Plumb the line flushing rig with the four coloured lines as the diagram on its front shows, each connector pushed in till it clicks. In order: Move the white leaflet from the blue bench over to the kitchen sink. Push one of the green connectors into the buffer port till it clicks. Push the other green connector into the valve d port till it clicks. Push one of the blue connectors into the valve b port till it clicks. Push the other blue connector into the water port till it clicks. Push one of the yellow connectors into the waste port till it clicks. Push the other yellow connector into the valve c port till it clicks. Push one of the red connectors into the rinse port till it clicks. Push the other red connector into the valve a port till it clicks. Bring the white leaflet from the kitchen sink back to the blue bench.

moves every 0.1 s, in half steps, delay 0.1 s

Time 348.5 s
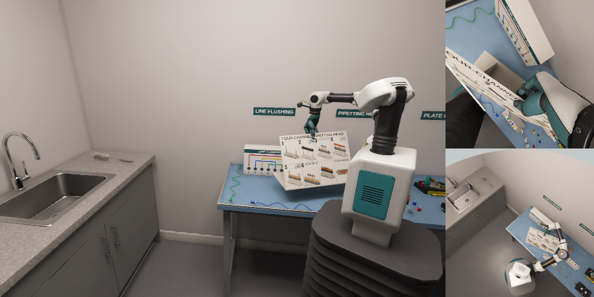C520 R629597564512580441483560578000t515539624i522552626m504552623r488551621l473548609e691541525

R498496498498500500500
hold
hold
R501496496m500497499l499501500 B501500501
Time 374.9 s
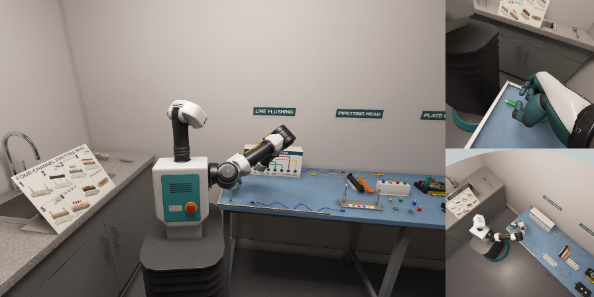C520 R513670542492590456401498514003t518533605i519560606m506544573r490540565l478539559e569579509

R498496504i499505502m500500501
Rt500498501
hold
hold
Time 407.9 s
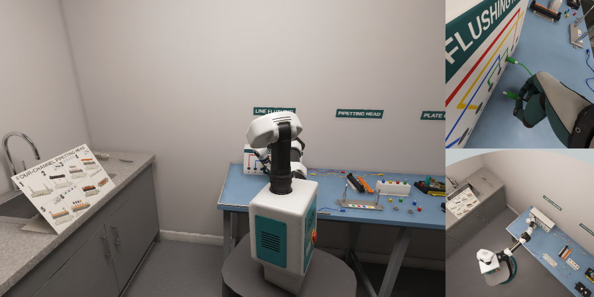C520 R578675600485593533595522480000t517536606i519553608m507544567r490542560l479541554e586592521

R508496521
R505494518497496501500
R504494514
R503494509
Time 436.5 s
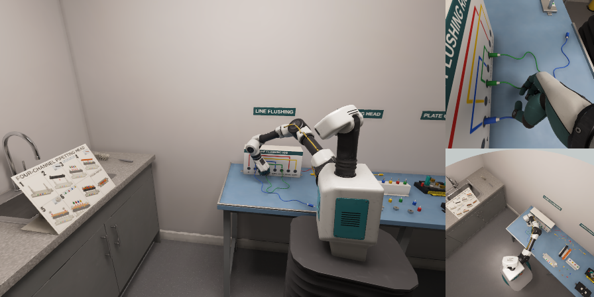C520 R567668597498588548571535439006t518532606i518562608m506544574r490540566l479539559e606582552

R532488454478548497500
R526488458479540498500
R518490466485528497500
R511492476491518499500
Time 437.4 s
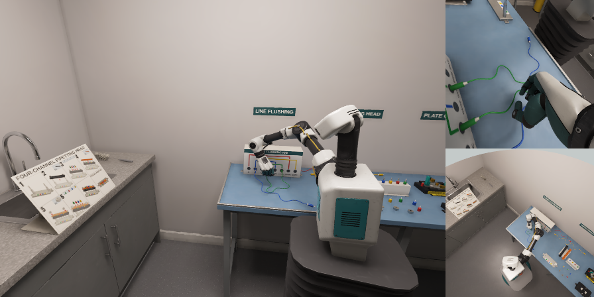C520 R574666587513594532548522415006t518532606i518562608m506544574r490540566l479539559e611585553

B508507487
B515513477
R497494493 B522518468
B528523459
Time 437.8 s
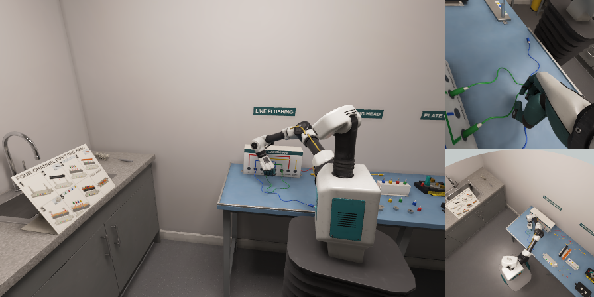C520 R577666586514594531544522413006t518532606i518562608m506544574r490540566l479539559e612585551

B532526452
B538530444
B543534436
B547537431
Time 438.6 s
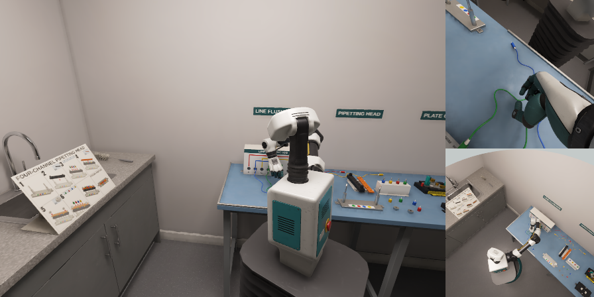C520 R592666576524594524509522403006t518532606i518562608m506544574r490540566l479539559e613585532

B556543417
B556542418
B555541420
B553540423
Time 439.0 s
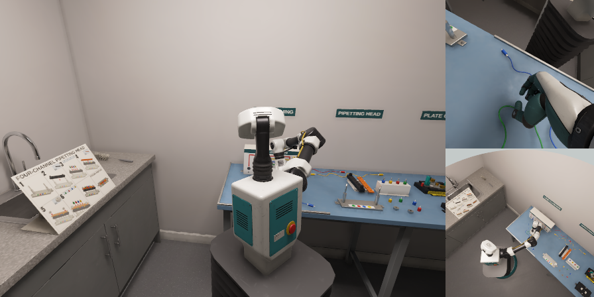C520 R600666567529594518486522404006t518532606i518562608m506544574r490540566l479539559e610585520

B550539427
B545536433
B540532440
B536528446
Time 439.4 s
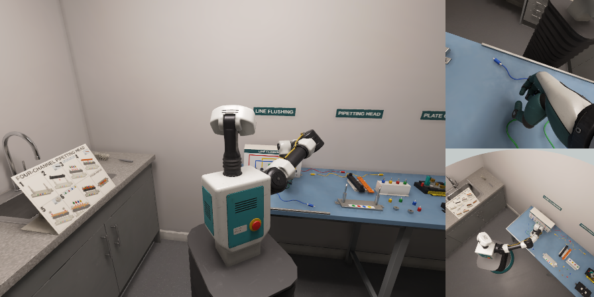C520 R604666559532594511466522409006t518532606i518562608m506544574r490540566l479539559e604585509

B531525453
B525521461
B519516471
B513510481
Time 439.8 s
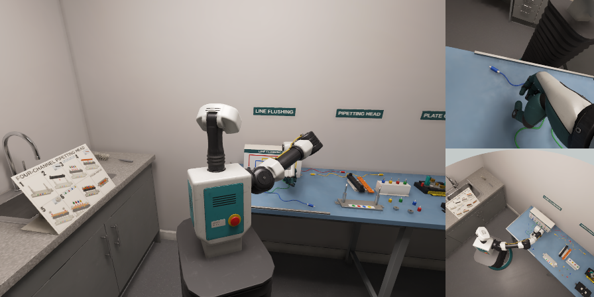C520 R607666553534594506455522414006t518532606i518562608m506544574r490540566l479539559e600585503

B507506490
hold
hold
hold
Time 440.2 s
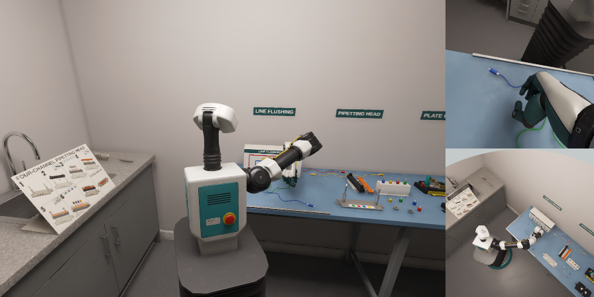C520 R608666551534594506452522415006t518532606i518562608m506544574r490540566l479539559e599585502

hold
Rt500499500i500501500
R498498495t500497500i500502500
R501500488497500499500
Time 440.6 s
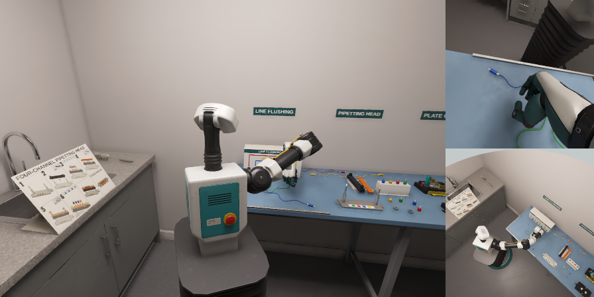C520 R607666551534594506452522415007t518532606i518563608m506544574r490540566l479539559e598585502

R510508478493502499500
R517516466486504498500
R525524449478506495500
R532526435473508494500
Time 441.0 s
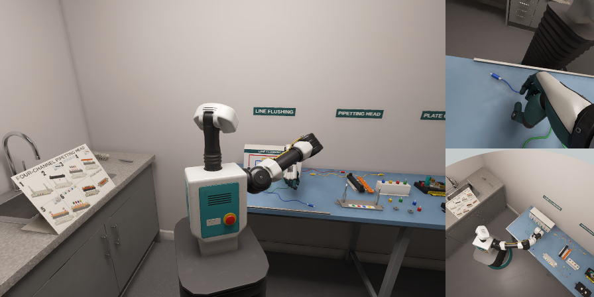C520 R611670544535593495451515414010t518529606i518564608m506544574r490540566l479539559e599588502

R531524433475508494500
R528520437477508493500
R520514452482506495500
R509506467488504497500
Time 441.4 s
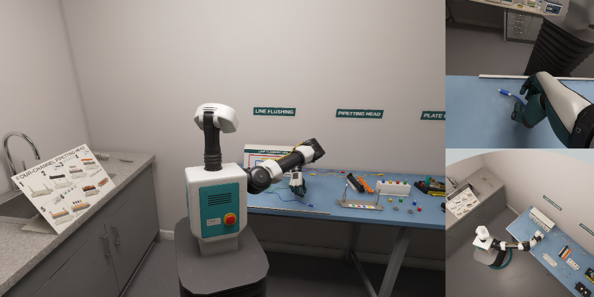C520 R617675533538590480447503415010t518529606i518564608m506544574r490540566l479539559e602592500

R501500482493502499500
hold
hold
hold
R500504491
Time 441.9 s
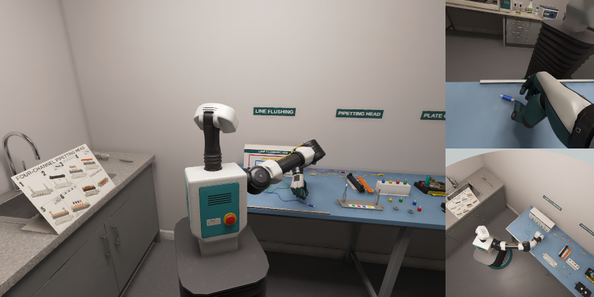C520 R617676530538589475446500416010t518529606i518564608m506544574r490540566l479539559e602594500

R504514485
R507528477500498500500
R507536473
R505536478
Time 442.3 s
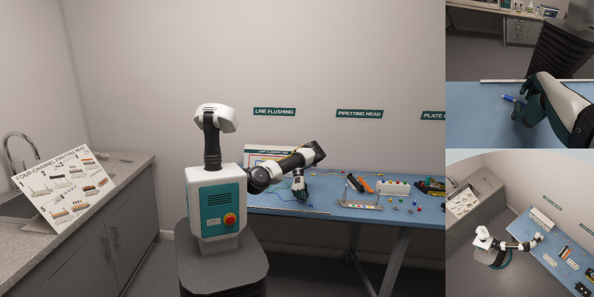C520 R618679528538589475446500416010t518529606i518564608m506544574r490540566l479539559e603596499

R504530485
R501518493
R498508496
R497500497
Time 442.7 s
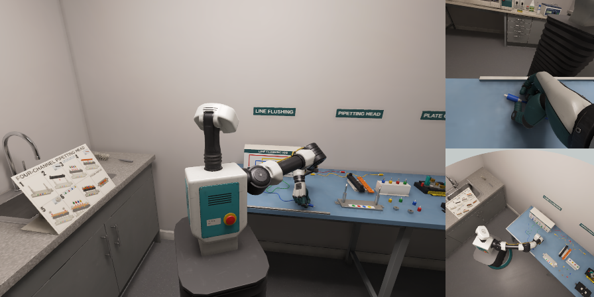C520 R620686525539589475446500416010t518529606i518564608m506544574r490540566l479539559e603598499

hold
Ri499501500
Rt499500501
Ri499501501
hold
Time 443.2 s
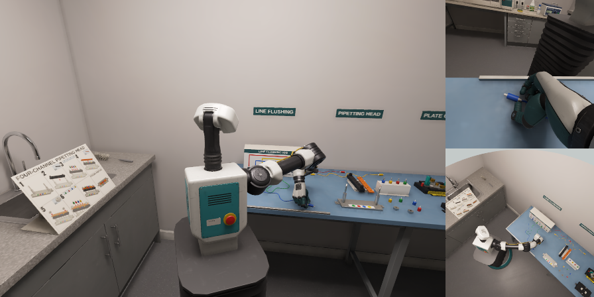C520 R619687525539589476446500416010t518529606i518564607m506544574r490540566l479539559e603598500

R498500496t499505501i500496501
Rt499505500
Ri500495500
Ri500495500
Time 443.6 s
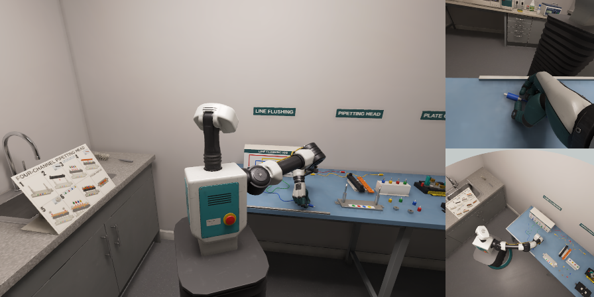C520 R619686525539589476446500416006t518532607i518562608m506544574r490540566l479539559e603598500

Ri500495500
Rt499501500i500495500
Rt499502500i500495500
Rt499501500i500498500
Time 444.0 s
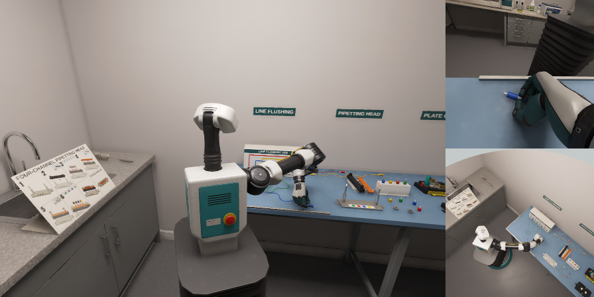C520 R619687525538589476446500416001t518534606i519557608m506544574r490540566l479539559e603598500

Rt500501499
Rt500503498i501497498m500500497r500500497l500500498
Rt500505498i501495498l501500497
Rm500500497r500500497
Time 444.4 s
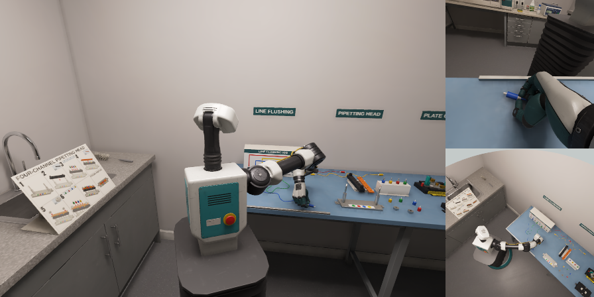C520 R619687525538589476446500416000t518535605i519555607m506544572r490540564l479539558e603598500

Rm500500497r500500497l501501497
Rt500504499m500500497r500500497
Ri501496499m500500497r500500497l500500498
Rm500500497r500500497l500500498
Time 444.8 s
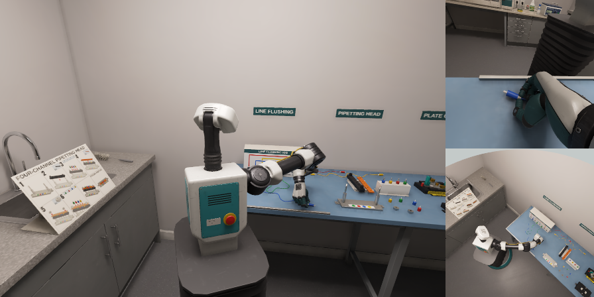C520 R619687525539589476446500416000t518536605i519554607m507544569r490540561l479540555e603598500

R498496496m500500497l500500498
R498492496
R498482496t500505498i500496498m500500497r500501498l500501498
R499470498t500503499i500497499m500501498
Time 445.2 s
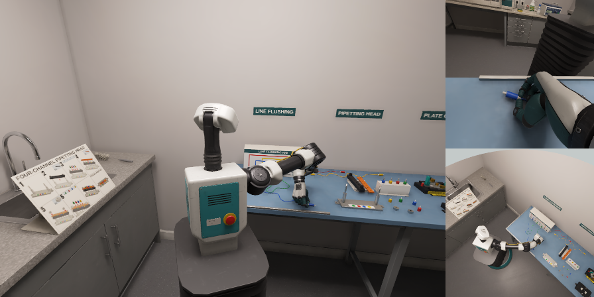C520 R620687525538589476446500416000t518536606i520553607m507544566r490540558l479540553e603598499

R502458499501498502500t500502499i500498499m500501500r499502500l500501500
R502452504503494503500m500500502l500500502
R500454515507488506500i500498499m500500503r500501502
R497462528510480508500t500503499r500500502
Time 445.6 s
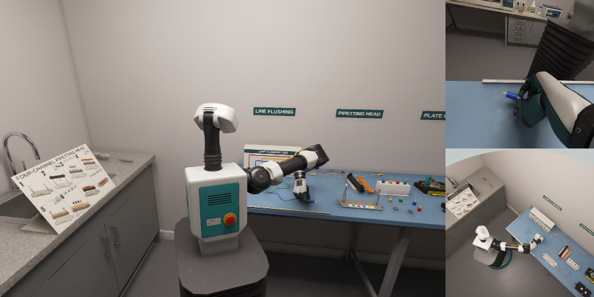C520 R620680526538590478448500415000t518536606i519553608m507544565r490542558l478541552e606598494

R491472544515470513500
R485482555520460515500
R482488563522454519500
R480492568522450519500m500499501r500500501l501499501
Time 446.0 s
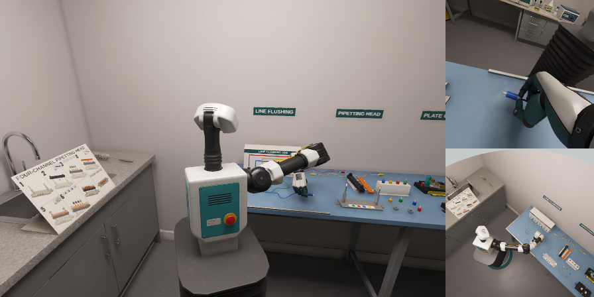C520 R619674535533594495466506406000t518536606i519554608m507544567r490542560l478541554e605594494

R479492569521448517500
R476490568520448515500
R473488567519446513500i500497499
R471488568518444511500i500498499
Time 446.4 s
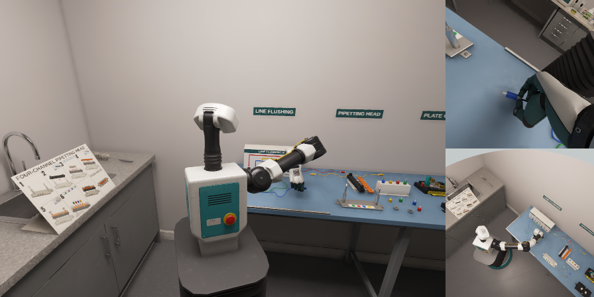C520 R614674551518597518500518402000t518536606i519554608m507543568r490541561l479540555e602588499

R468486565518444510500
R465486564517444508500i501497498r500500499
R465484564516444506500m500501499
R465484564515444504500m500501500
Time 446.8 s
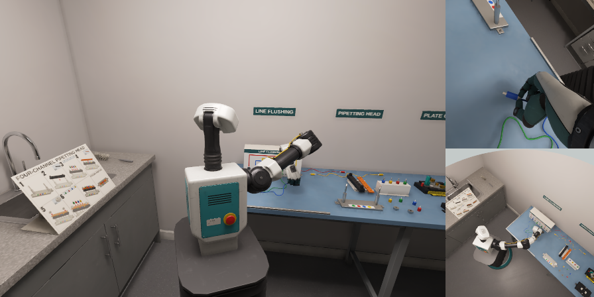C520 R606671568498594535541532415000t517536606i519554608m507543568r490541560l479540555e596582504

R464482562514444502500
R461480559513442501500
R458480558512442497500
R459482556511444495500t500504498i500496498m500500499l500501499
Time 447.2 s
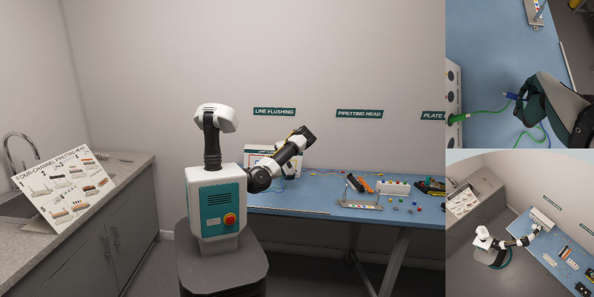C520 R599669580483590539568539438000t517536606i519554608m507544567r490541560l479540555e592578507

R460484553511448495500t500503499i500497499
R464490547511454495500t500504498r500501499
R472504539509466496500t501503499
R481518531507476497500t501504498i501496498
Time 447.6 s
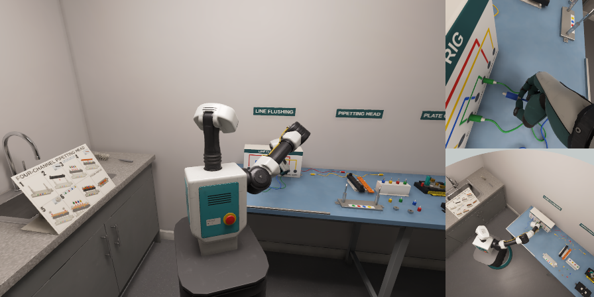C520 R591666592472589537587540470000t517536606i519553608m507544567r490542560l479541554e586575511

R490530522504486498500t501503499i501497499
R496532515
R499526507502500499500t500503499i500498499m500500501r500499501l500500501
R498518505502500499500
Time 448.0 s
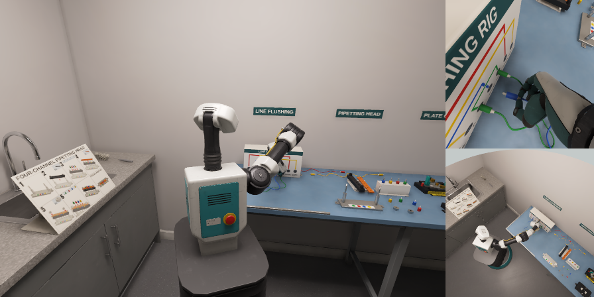C520 R589672597469588536590539482000t518536606i519553608m507544567r490542559l479541554e582578516

R498508501l500499501
R497502499
hold
hold
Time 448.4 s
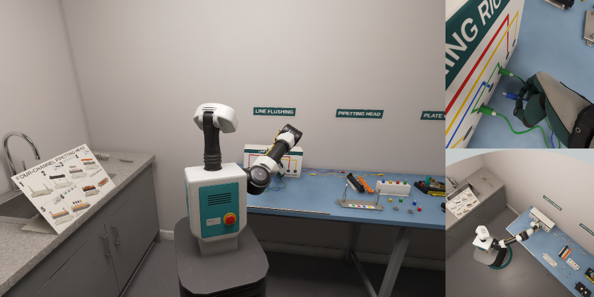C520 R589676599470588536590539482000t517536606i519554608m507544567r490541560l478540555e581580518

hold
hold
hold
R500496496
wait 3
R498496501
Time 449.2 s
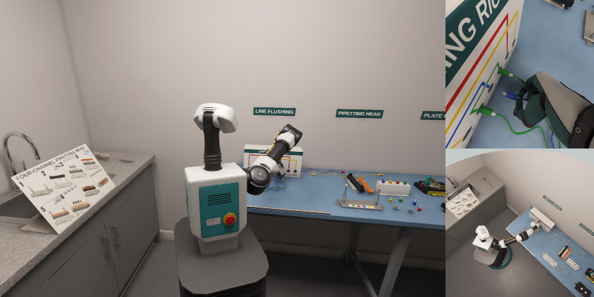C520 R589676598470588536590539482000t517536606i519554608m507544567r490541560l478540555e581580518

R500496504498502501500
R501496513496502502500
R502494519496504502500
R503494521496502502500
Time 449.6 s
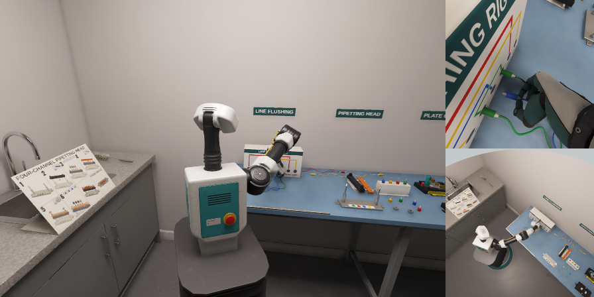C520 R589676601469588535590539480000t517536606i519554608m507544567r490541560l478540555e580581520

R502494519496502502500
R502496514
R500496511
R500494509t501504498i501497498
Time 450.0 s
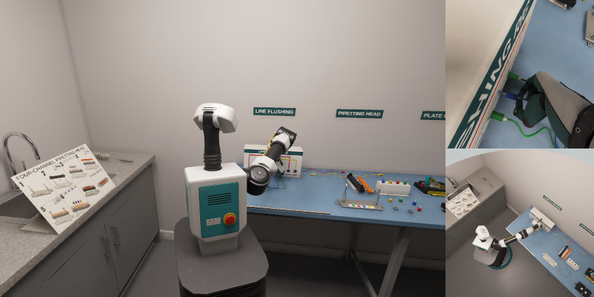C520 R590676605469589533589540478000t517536606i519554608m507544567r490541560l478540555e576584523

R499496507503500501500i501496498m500500499r500501499l501501499
R499496503508502499500
R500496500514504498500
R500496500521508497500t501505498m500500499r499500498l500500499
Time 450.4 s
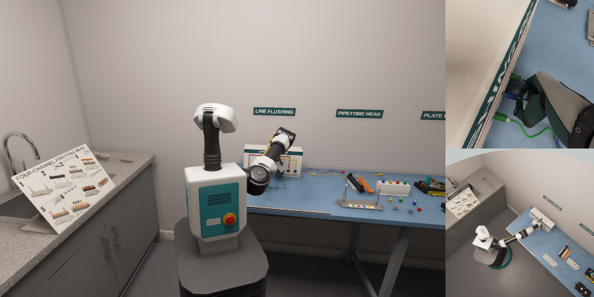C520 R590676606470588537589540478000t517536606i519553608m507544567r490542559l479541554e576585524

R499498498523510498500i501495498m500500498l500500498
R497496499521508497500t501506498i501495497m500500497r500501498
R497496499514506498500r500501498l500501498
Rm500501498
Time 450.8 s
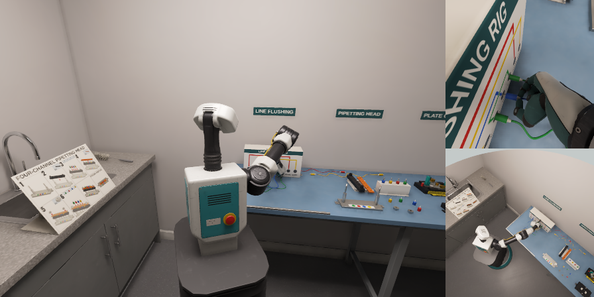C520 R590676607474582550589541479000t517537606i519554608m507544564r490542557l478541552e578582521

hold
hold
R497494499503502501500
R496494500505504502500
R493496503505506502500
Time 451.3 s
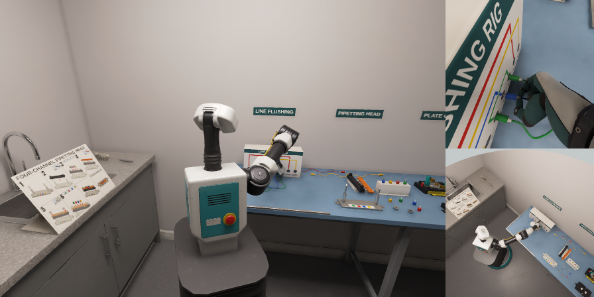C520 R590676607475581552588542478000t517538606i519554608m507545563r490543556l478542551e578582521

R494496507505506502500
R494496511
R498494516
R498492516
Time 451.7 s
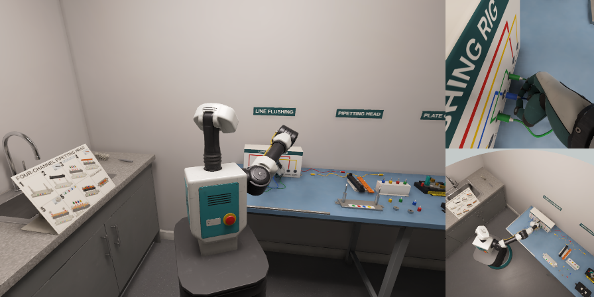C520 R589676607476580555587543476000t517538606i519555608m507545563r490543556l478542551e577582522

R498490516
hold
hold
R498492516t502505497i501492496
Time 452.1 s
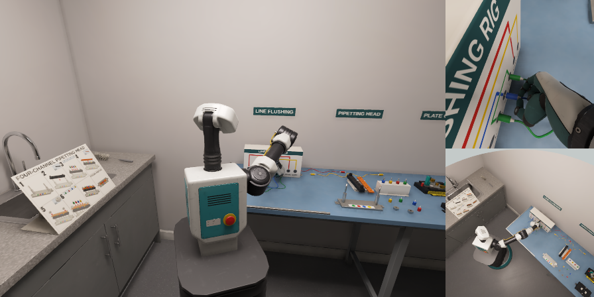C520 R590676608476580555587543476000t516538606i519555608m507545563r490543556l478542551e577583522

R497490519t502506496i502491495
R498490521t502507496i502490495
R499492518502500499500
hold
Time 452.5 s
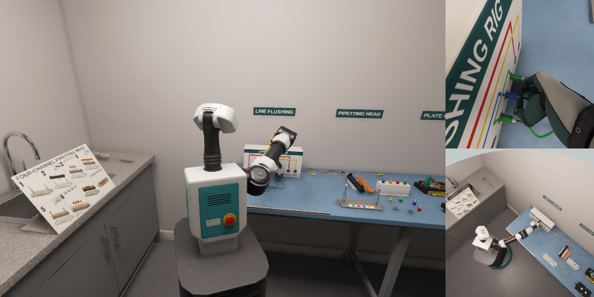C520 R590676609476580555587543475000t517539605i519555608m507545563r490543556l478542551e576583523

hold
hold
R498492510
R496492502
R496492495
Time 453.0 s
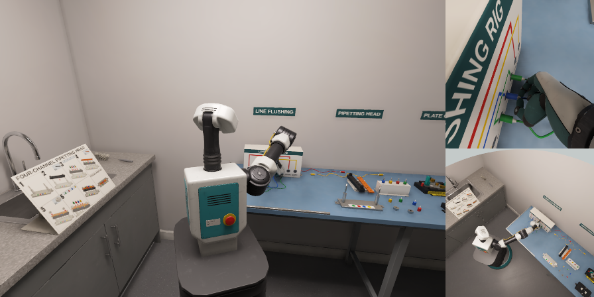C520 R590676609477580555587542475000t517539605i519555608m507545563r490543556l478542551e576583523

R494492492
R494494492
R496494491
Rt501506497i501492496
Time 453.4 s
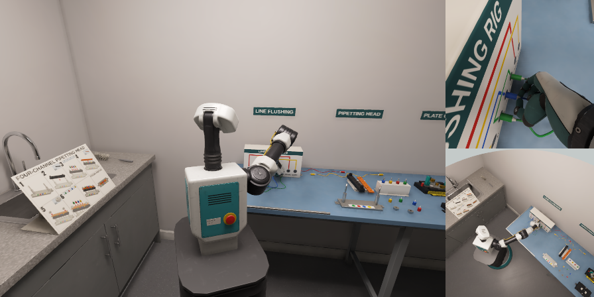C520 R589676609476580555587543476000t517538606i519554608m507545563r490543556l478542551e577582522

hold
hold
R498494496t501508496i502491495
hold
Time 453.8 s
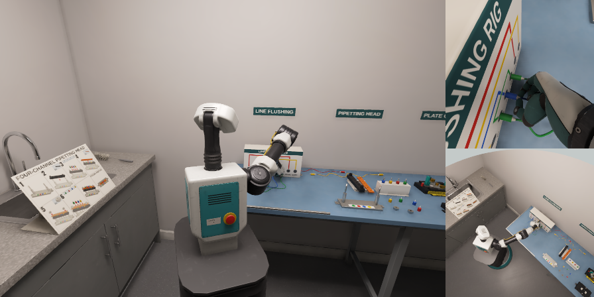C520 R589676608476580555587543476000t518538606i519553608m507545563r490543556l478542551e577582522

hold
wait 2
R498494496
R499496494t500504497i499496496m500499503r500499502l500499501
Rt500497500i498503498m500498507r500498506l501498505
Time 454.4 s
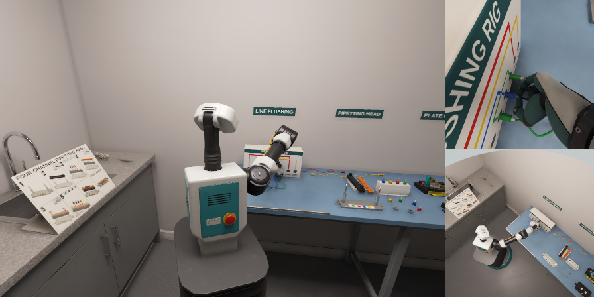C520 R589676608476580555587543476000t518538606i521553609m507545563r490543556l478542551e577582522

Rt499494501i497508499m500500508r500498508l501497506
Rt499494501i498509499m500500506l501498506
Rt499496500i498508500m499500505r500500505
Ri499506500m499500502r500500502
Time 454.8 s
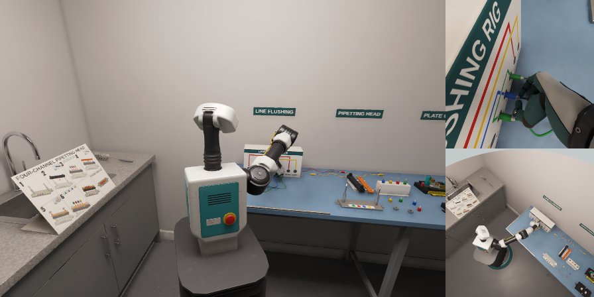C520 R589676608476580555587543476004t518533607i518559607m507544571r490540564l479539557e577582522

Ri499504501m500500502l500500501
Ri499502501
R498496496
R498494495i499500500
R499488492
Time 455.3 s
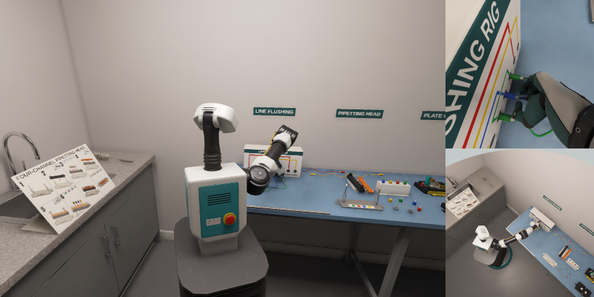C520 R589676608476580555587543476008t517532606i517565608m507544574r490540566l479539559e577582521

R501480487i500499500
R501470478i500498500
R502462471
R499462470i500498500
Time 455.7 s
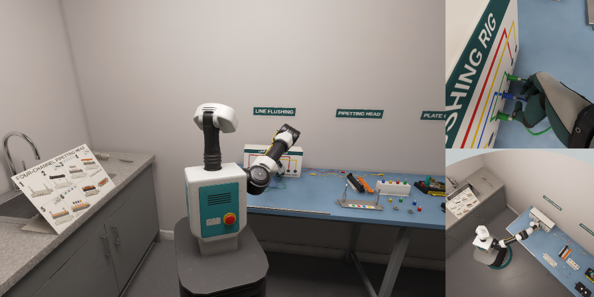C520 R590673606476580555587543476007t517531606i518564608m507544574r490540566l479539559e579579519

R499470474
R498484486
hold
hold
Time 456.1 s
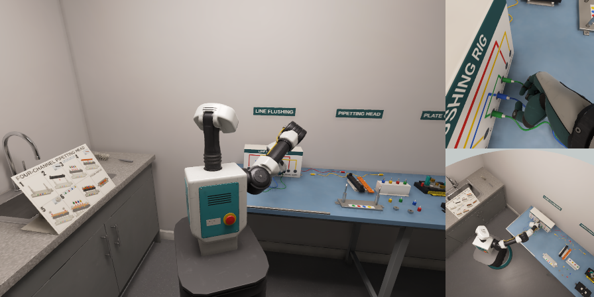C520 R590667601476580556587543476007t517532606i518562608m507544574r490540566l479539559e584576514

hold
hold
R499494498
hold
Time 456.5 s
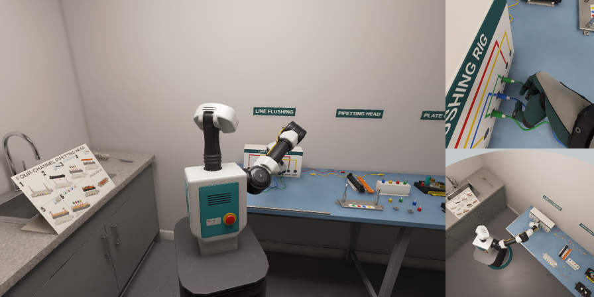C520 R590668601476580555587543476006t517532606i518562608m507544574r490540566l479539559e583576514

hold
R490492498498494501500
R479490498498488501500
R466484498498476501500
